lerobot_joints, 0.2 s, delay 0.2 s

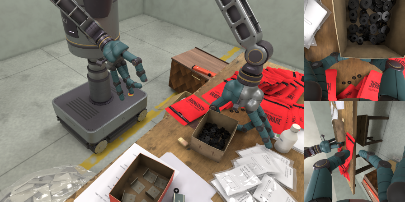R joints -36 94 23 108 -19 -45 134, 195 610 89, -3 88 -47, 1 -47 -88, 29, tips 0 -30 231, 37 164 207, 0 28 235, -37 164 206. L joints 91 59 4 52 1 46 7, 79 1047 2, 9 3 -100, 14 -99 -2, 28, tips 0 30 207, 37 -164 206, 0 -27 210, -37 -164 207. Torso joints 188. Camera 825 1182 691, -60 -47 -65, -65 76 5
{"right_j1.pos": -35.7, "right_j2.pos": 94.5, "right_j3.pos": 23.4, "right_j4.pos": 107.7, "right_j5.pos": -19.3, "right_j6.pos": -45.3, "right_j7.pos": 134.3, "right_grip.pos": 15, "right_thumb_x.pos": 0.0, "right_thumb_y.pos": -29.7, "right_thumb_z.pos": 231.5, "right_index_x.pos": 36.8, "right_index_y.pos": 164.0, "right_index_z.pos": 206.6, "right_middle_x.pos": 0.0, "right_middle_y.pos": 27.8, "right_middle_z.pos": 234.5, "right_ring_x.pos": -36.8, "right_ring_y.pos": 164.0, "right_ring_z.pos": 206.3, "left_j1.pos": 90.8, "left_j2.pos": 59.5, "left_j3.pos": 4.5, "left_j4.pos": 52.4, "left_j5.pos": 1.4, "left_j6.pos": 46.3, "left_j7.pos": 7.1, "left_grip.pos": 14, "left_thumb_x.pos": 0.0, "left_thumb_y.pos": 29.7, "left_thumb_z.pos": 207.0, "left_index_x.pos": 36.8, "left_index_y.pos": -164.3, "left_index_z.pos": 206.0, "left_middle_x.pos": 0.0, "left_middle_y.pos": -26.9, "left_middle_z.pos": 209.9, "left_ring_x.pos": -36.8, "left_ring_y.pos": -164.0, "left_ring_z.pos": 206.7, "t1.pos": 187.8}

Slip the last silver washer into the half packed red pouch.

{"right_j1.pos": -35.7, "right_j2.pos": 94.5, "right_j3.pos": 23.4, "right_j4.pos": 107.7, "right_j5.pos": -19.3, "right_j6.pos": -45.3, "right_j7.pos": 134.3, "right_grip.pos": 15, "right_thumb_x.pos": 0.0, "right_thumb_y.pos": -29.9, "right_thumb_z.pos": 231.5, "right_index_x.pos": 36.9, "right_index_y.pos": 163.9, "right_index_z.pos": 206.7, "right_middle_x.pos": 0.0, "right_middle_y.pos": 28.2, "right_middle_z.pos": 234.0, "right_ring_x.pos": -36.9, "right_ring_y.pos": 164.0, "right_ring_z.pos": 206.3, "left_j1.pos": 90.9, "left_j2.pos": 59.8, "left_j3.pos": 4.6, "left_j4.pos": 52.1, "left_j5.pos": 1.4, "left_j6.pos": 46.1, "left_j7.pos": 7.0, "left_grip.pos": 9, "left_thumb_x.pos": 0.0, "left_thumb_y.pos": 24.7, "left_thumb_z.pos": 208.0, "left_index_x.pos": 36.9, "left_index_y.pos": -163.4, "left_index_z.pos": 207.1, "left_middle_x.pos": 0.0, "left_middle_y.pos": -21.1, "left_middle_z.pos": 211.0, "left_ring_x.pos": -36.9, "left_ring_y.pos": -163.6, "left_ring_z.pos": 207.0, "t1.pos": 187.6}
